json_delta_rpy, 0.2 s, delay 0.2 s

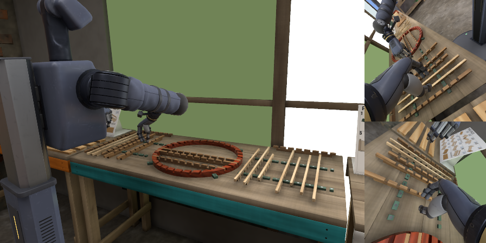R 537 153 848, 0 -1 -100, 6 100 -1, 24, tips 15 27 124, 24 66 125, 6 66 126, -10 40 66, -22 39 59. L 450 400 914, 0 0 -100, 0 100 0, 24, tips 15 -27 124, 23 -66 125, 6 -66 125, -10 -40 67, -21 -39 60. Base. Camera -396 -863 1269, 76 61 -23, 62 -79 -4

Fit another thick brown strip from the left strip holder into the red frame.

{"right": {"position": {"x": 0.6, "y": 7.0, "z": -12.4}, "rotation": {"roll": 0.1, "pitch": 0.0, "yaw": 1.9}}, "left": {"position": {"x": 0.1, "y": 0.4, "z": -0.2}}}
